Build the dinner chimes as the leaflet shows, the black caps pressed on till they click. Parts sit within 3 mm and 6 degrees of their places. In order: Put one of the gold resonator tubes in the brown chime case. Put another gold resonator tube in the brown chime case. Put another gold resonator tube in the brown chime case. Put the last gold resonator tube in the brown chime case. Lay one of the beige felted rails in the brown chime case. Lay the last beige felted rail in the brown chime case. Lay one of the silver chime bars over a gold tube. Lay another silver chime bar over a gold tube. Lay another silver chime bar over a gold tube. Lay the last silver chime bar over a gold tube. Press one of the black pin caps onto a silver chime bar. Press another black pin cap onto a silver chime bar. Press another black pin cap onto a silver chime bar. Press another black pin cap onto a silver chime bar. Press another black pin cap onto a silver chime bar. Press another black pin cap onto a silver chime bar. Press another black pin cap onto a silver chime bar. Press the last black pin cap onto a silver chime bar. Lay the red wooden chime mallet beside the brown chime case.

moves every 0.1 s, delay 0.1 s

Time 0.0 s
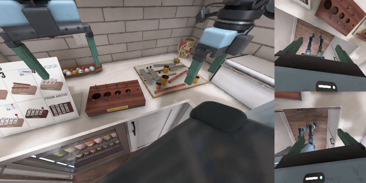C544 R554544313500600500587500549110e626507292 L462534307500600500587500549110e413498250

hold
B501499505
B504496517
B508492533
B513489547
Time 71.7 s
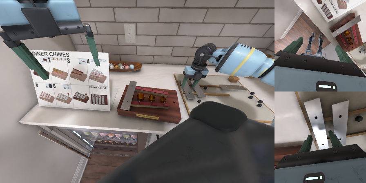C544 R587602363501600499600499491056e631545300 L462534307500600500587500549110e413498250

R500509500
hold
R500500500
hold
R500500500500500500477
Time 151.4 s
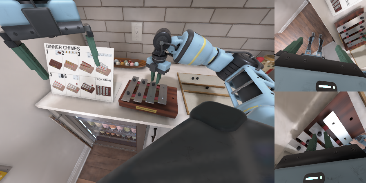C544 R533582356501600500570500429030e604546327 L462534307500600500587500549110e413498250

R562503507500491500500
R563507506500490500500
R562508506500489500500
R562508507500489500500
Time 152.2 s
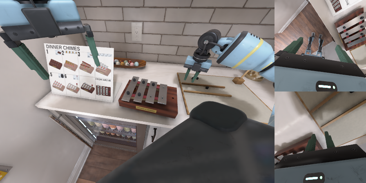C544 R588587361500600499589500454030e633542297 L462534307500600500587500549110e413498250

R562508508501489500500e513498478
R558508507500490500500
R548507506500492499500
R535509504500495499500
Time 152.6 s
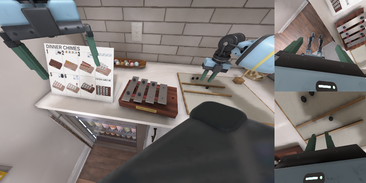C544 R615590363500600499595500468030e637541289 L462534307500600500587500549110e413498250

R521514502
R510514501
R503508501
hold
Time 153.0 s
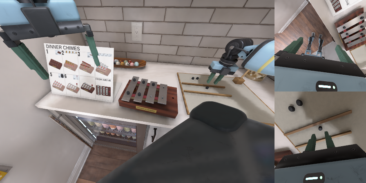C544 R623595364500600499596500472030e638541288 L462534307500600500587500549110e413498250

R500500500
hold
R500500500500499500500
hold
hold
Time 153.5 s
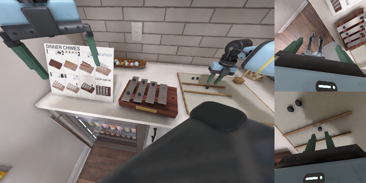C544 R623595364500600499596500472030e638541288 L462534307500600500587500549110e413498250

R500509502
R501517503
R501519503
R501517502
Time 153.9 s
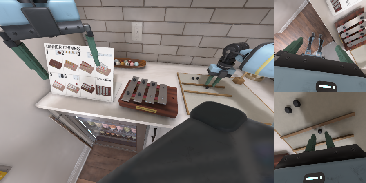C544 R624601365500600499596500472030e637541289 L462534307500600500587500549110e413498250

R500515500
R500512500
R500507500
hold
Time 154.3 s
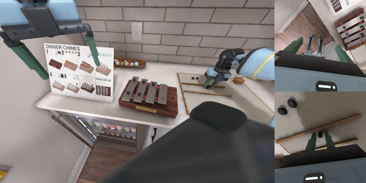C544 R624606365500600499596500472030e637541290 L462534307500600500587500549110e413498250

hold
hold
R500500500500500499478
hold
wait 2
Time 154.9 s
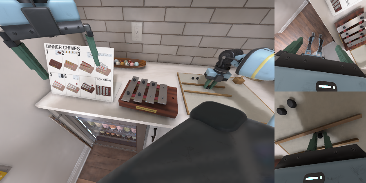C544 R624606365501600499596499472015e637541290 L462534307500600500587500549110e413498250

hold
hold
R500492500
R500479500
R493467497
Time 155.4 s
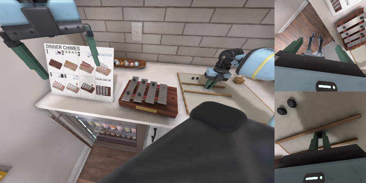C544 R624604365501600499596499472015e637541289 L462534307500600500587500549110e413498250

R480460492e501501499
R464465488
R450479484
R442491480
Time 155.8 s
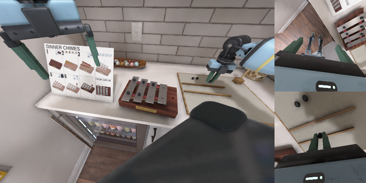C544 R612589362501600500596499472015e637541290 L462534307500600500587500549110e413498250

R440494479
R439494479
R439493480
R440493480
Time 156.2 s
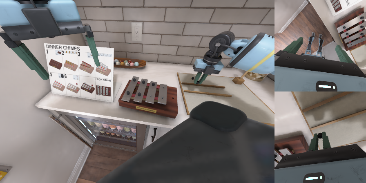C544 R585585353502600500596499472015e634542297 L462534307500600500587500549110e413498250

R440494480
R440494480
R440493480e468504537
R440493480e463501537
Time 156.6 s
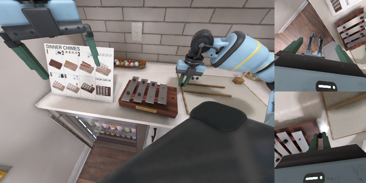C544 R558582345501600500596499472015e622545312 L462534307500600500587500549110e413498250

R440492480
R445494481
R453495484
R463498488
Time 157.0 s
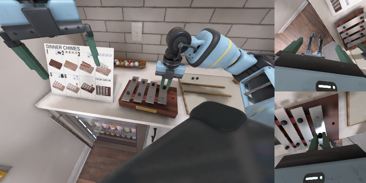C544 R533579337501600500596499472015e604546327 L462534307500600500587500549110e413498250

R473504491
R483510494
R491515497
R496514499
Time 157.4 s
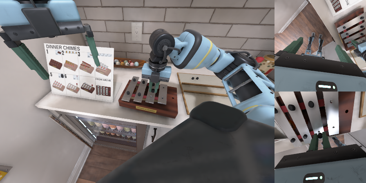C544 R522582333501600500596499472015e596548331 L462534307500600500587500549110e413498250

hold
R500501500
R500500500
hold
hold
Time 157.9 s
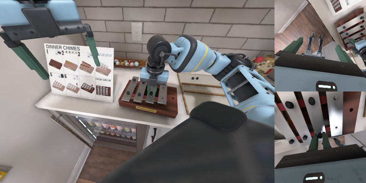C544 R521585333501600500596499472015e596548331 L462534307500600500587500549110e413498250

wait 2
R500503500
R499506500
R499506500e501499500
R500506500
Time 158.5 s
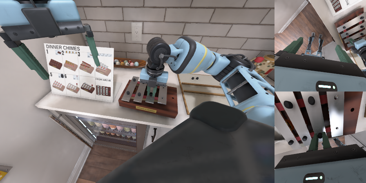C544 R521587333501600500596499472015e596548331 L462534307500600500587500549110e413498250

R500506500
R500507500
R500508500
R500508500
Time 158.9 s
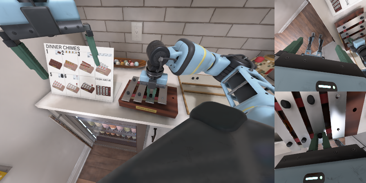C544 R521589333501600500596499472015e596549330 L462533307500600500587500549110e413498250

hold
R500506500
R500501500
R500497500
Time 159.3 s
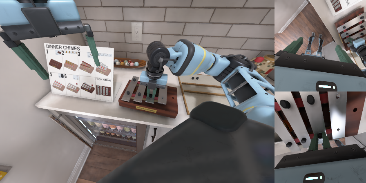C544 R521589333501600500596499472015e596549330 L462534307500600500587500549110e413498250

hold
R500496500
hold
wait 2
R500500500
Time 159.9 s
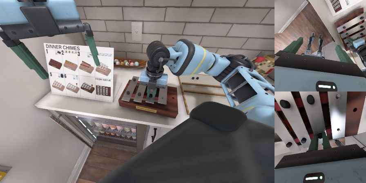C544 R521589333501600500596499472015e596549330 L462533307500600500587500549110e413498249

hold
hold
hold
R500500500500500500510
R500500500500500500509
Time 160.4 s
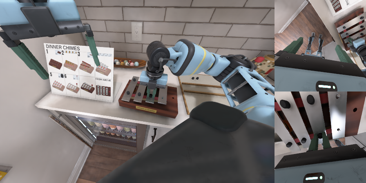C544 R521589333501600500596499472016e596549330 L462533307500600500587500549110e413498250

hold
hold
R501495500
R503482501
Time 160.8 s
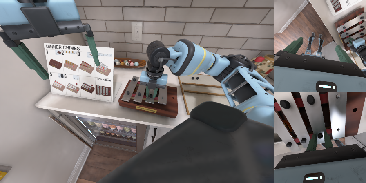C544 R521589333501600500596499472024e596549330 L462533307500600500587500549110e413498250

R511475507500501500506
R527481517500502500500
R541491525500504500500
R549500530500507500500
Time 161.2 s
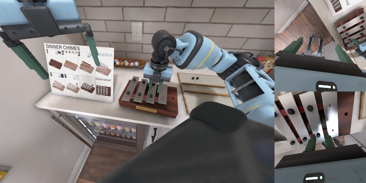C544 R530580338501600500595500470030e605546326 L462533307500600500587500549110e413498250

R551505532500508500500
R550506532500509500500
R549506531500509500500
R550506531501509500500
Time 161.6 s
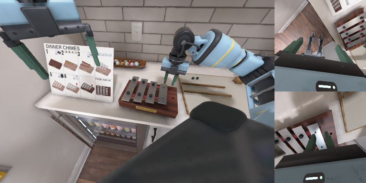C544 R552582352500600499591500458030e619546315 L462533307500600500587500549110e413498250

R551506532501509500500
R551507532500509499500
R550507532500509499500
R549506531501508500500
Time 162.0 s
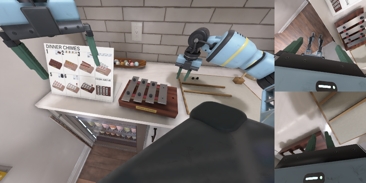C544 R575585365500600499584499446030e626545308 L462533307500600500587500549110e413498250

R550506532501508500500
R551506532500509500500
R550507532500509500500
R548507532501509499500
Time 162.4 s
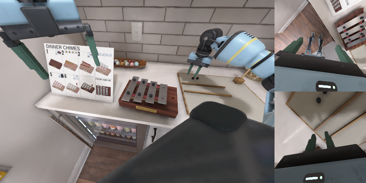C544 R599588378500600499576500435030e626546308 L462533307500600500587500549110e413498250

R544506529501508499500e490498512
R536506524501505500500e488498513
R525507518501503500500
R514513511
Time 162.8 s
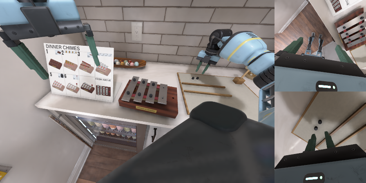C544 R617591389499600499569500428030e621546313 L462533307500600500587500549110e413498250

R506514506
R501508502
hold
hold
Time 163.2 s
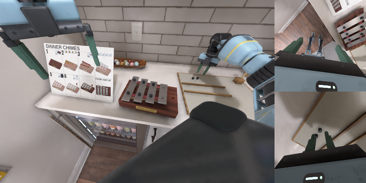C544 R620595391500600500569500428030e620547314 L462533307500600500587500549110e413498250

hold
hold
R500509500500500499500
R500518500
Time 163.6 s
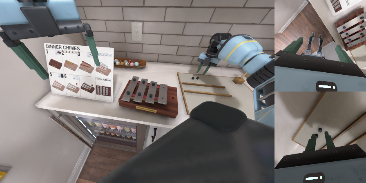C544 R620597391501600500569499428030e620547314 L462533307500600500587500549110e413498250

R499519500
R499517500
R500515500
R500513500
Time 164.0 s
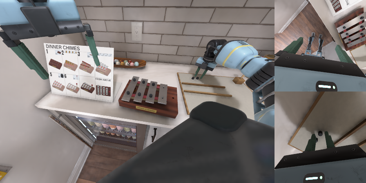C544 R620604391501600500569499428030e620549314 L462533307500600500587500549110e413498250

R500507500
hold
R500500500
hold
R500500500499500500478
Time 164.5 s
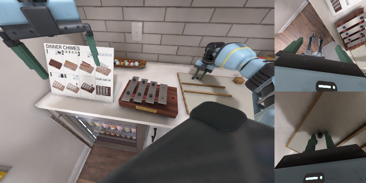C544 R620606391501600500569499428030e620549314 L462533307500600500587500549110e413498250

hold
hold
hold
R500498500
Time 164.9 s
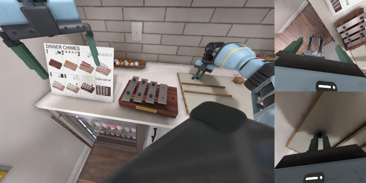C544 R620606391501600499569499428015e620549314 L462533307500600500587500549110e413498250

R500487500
R499474499
R490462494
R478459487
